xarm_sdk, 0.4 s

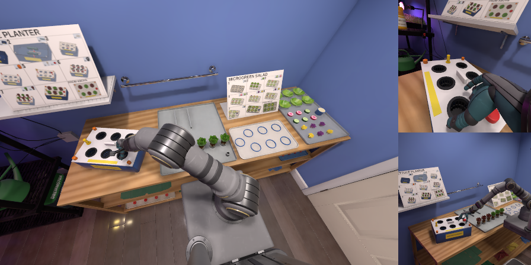R 412 475 890, -17 52 -84, 95 32 1, 45, tips 11 0 104, 13 78 105, 5 37 62. Base. Head -13 55. Camera 10 143 1516, 56 -13 -82, -23 -97 0
arm.set_servo_cartesian([411.8, 474.6, 890.2, 179.4, -33.1, 108.9])
arm.set_gripper_position(472)
arm.move_thumb(11.4, 0.2, 104.1)
arm.move_index(13.0, 78.2, 105.3)
arm.move_middle(5.2, 36.9, 62.3)
base.move(0.0, 0.0, 0.0)
head.move(-13.2, 54.8)

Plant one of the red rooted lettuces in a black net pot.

arm.set_servo_cartesian([412.4, 475.0, 895.9, 179.4, -33.1, 109.0])
arm.move_thumb(12.9, 0.0, 104.1)
arm.move_index(13.0, 78.6, 105.3)
arm.move_middle(5.2, 36.9, 61.7)
base.move(0.0, -0.2, 0.0)
